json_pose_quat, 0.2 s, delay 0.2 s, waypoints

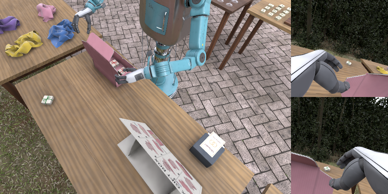R 570 -187 1032, 46 48 -75, 89 -19 42, 44, tips 15 17 124, 21 77 125, 4 76 125. L 601 194 995, 11 -89 -44, -99 -12 0, 44, tips 15 -17 124, 21 -76 125, 4 -76 125. Base. Camera 948 681 1669, -42 -36 -83, -71 71 4
{"right": {"position": [0.570, -0.187, 1.032], "rotation": [0.020, -0.684, -0.638, -0.354], "gripper": 0.044, "thumb": [0.015, 0.017, 0.124], "index": [0.021, 0.077, 0.125], "middle": [0.004, 0.076, 0.125]}, "left": {"position": [0.601, 0.194, 0.995], "rotation": [0.350, 0.636, -0.564, 0.395], "gripper": 0.044, "thumb": [0.015, -0.017, 0.124], "index": [0.021, -0.076, 0.125], "middle": [0.004, -0.076, 0.125]}, "base": [0.000, 0.000, 0.000]}

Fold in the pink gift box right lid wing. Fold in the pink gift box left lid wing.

{"right": {"position": [0.578, -0.199, 1.016], "rotation": [0.168, -0.674, -0.612, -0.378], "middle": [0.004, 0.075, 0.125]}, "left": {"position": [0.602, 0.194, 0.995], "index": [0.022, -0.076, 0.125]}}
